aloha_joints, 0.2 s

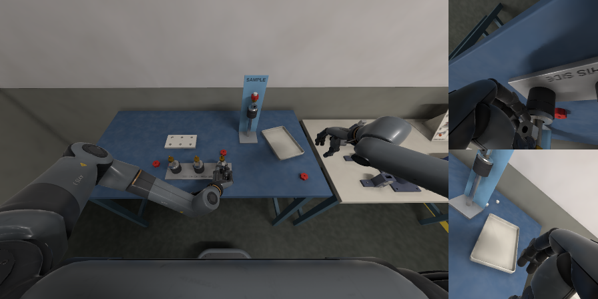R joints -19 94 -2 124 55 -41 47, 501 -400 223, 0 1 -100, 100 0 0, 43, tips 16 17 123, 26 77 124, 6 76 124, -13 40 67. L joints 60 39 -117 105 -30 -63 -12, 494 10 92, 100 -1 1, 0 60 80, 18, tips 16 -31 123, 25 -66 124, 6 -63 124, -13 -40 61. Torso joints 798. Base. Head 0 52. Camera 125 0 696, 62 0 -79, 0 -100 0
[1.051, 0.680, -2.047, 1.836, -0.528, -1.093, -0.204, 0.18, 0.016, -0.031, 0.123, 0.025, -0.066, 0.124, 0.006, -0.063, 0.124, -0.013, -0.040, 0.061, -0.334, 1.648, -0.033, 2.171, 0.960, -0.715, 0.824, 0.44, 0.016, 0.017, 0.123, 0.026, 0.077, 0.124, 0.006, 0.076, 0.124, -0.013, 0.040, 0.067, 0.798, 0.000, 0.000, 0.000, 0.000, 0.907]

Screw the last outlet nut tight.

[1.147, 0.530, -2.082, 1.854, -0.106, -1.333, -0.674, 0.02, 0.019, -0.052, 0.115, 0.024, -0.054, 0.121, 0.006, -0.052, 0.120, -0.013, -0.040, 0.059, -0.322, 1.649, -0.046, 2.169, 0.959, -0.715, 0.826, 0.45, 0.017, 0.017, 0.124, 0.026, 0.077, 0.124, 0.006, 0.076, 0.124, -0.013, 0.040, 0.066, 0.799, 0.000, 0.000, 0.000, -0.001, 0.907]
